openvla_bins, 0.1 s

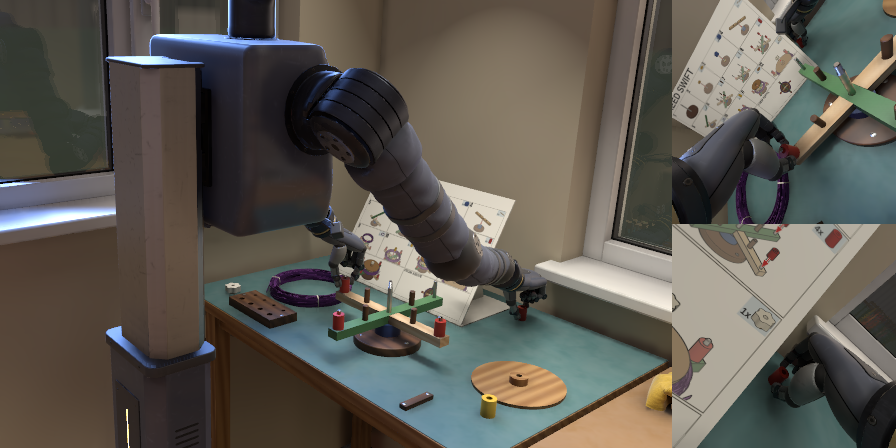R 415 189 1654, 20 83 52, 63 -52 58, 14, tips 15 26 124, 15 67 125, 6 43 74, -10 40 66, -21 39 59. L 20 121 1595, -9 91 41, -87 13 -48, 8, tips 16 -31 124, 15 -62 126, 6 -45 63, -10 -43 56, -22 -42 51. Base. Camera 658, 4 -96 -28

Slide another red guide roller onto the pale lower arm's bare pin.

128 128 128 128 128 128 24 128 129 128 128 125 128 128 128 128 128 128 128 128 128 128 128 128 128 128 128 128 30 128 129 128 128 126 128 128 128 128 128 128 128 128 128 128 128 128 128
